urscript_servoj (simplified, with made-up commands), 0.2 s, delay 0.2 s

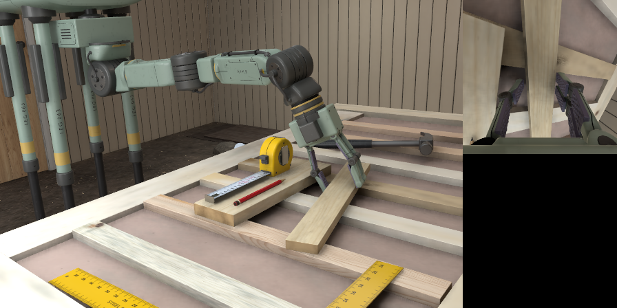R joints -4 95 93 22 -81 -73 56, 1039 -58 59, 41 10 -91, 88 23 42, 59. Torso joints 571. Camera 1464 -843 385, -64 71 -28, 75 66 -6
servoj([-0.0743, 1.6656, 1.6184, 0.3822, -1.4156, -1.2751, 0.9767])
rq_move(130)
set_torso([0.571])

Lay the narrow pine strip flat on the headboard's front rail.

servoj([-0.0626, 1.6603, 1.6181, 0.3603, -1.4128, -1.2689, 0.9863])
rq_move(178)
